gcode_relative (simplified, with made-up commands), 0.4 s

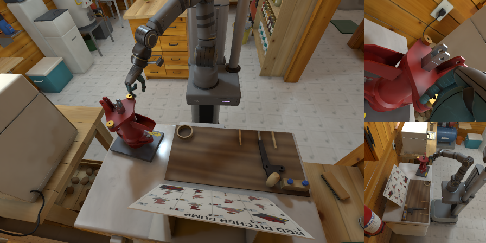R 340 -268 255, 0 0 -100, 74 -67 0, 20, tips 12 14 104, 13 58 105, 5 36 62. Base. Camera 854 20 722, -62 -14 -78, -12 99 -9

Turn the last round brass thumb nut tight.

G91 G1 X-8.1 Y-25.9 Z0.1 A-0.1 B0.1 C0.0 S25.0
M100 (index) 0.1 5.3 -0.2
M100 (base) 0.1 0.3 0.0
